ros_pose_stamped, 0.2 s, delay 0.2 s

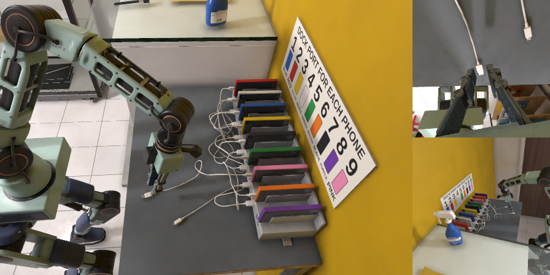R 418 -74 60, -28 -10 -95, 30 -95 1, 25. Base. Camera 503 -477 802, 9 61 -79, 99 -10 4
pose: {position: {x: 0.4178, y: -0.0744, z: 0.0601}, orientation: {x: 0.977, y: 0.148, z: -0.149, w: 0.029}}
gripper: {position: 0.0250}
base: {forward: 0.0000, left: 0.0000, turn_left: 0.000}

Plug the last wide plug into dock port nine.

pose: {position: {x: 0.4122, y: -0.0722, z: 0.0573}, orientation: {x: 0.978, y: 0.119, z: -0.173, w: 0.020}}
base: {forward: 0.0001, left: 0.0000, turn_left: 0.000}
